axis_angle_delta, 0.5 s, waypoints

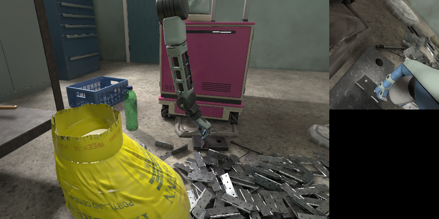R 638 58 66, 1 -8 -100, -12 99 -8, 0, tips 12 40 103, 18 43 106, 3 41 104, -10 43 102, -23 44 92. Camera 1603 122 599, -89 -25 -38, -27 96 0

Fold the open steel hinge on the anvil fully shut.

position: -0.1 0.8 -2.3; rotation: 0.99 0.13 0.01 4.2; gripper: 0.0; thumb: 0.0 -0.1 -0.1; index: 0.1 -0.1 0.0; middle: 0.0 0.1 0.1; ring: 0.0 -0.1 0.0; little: 0.0 0.1 0.0
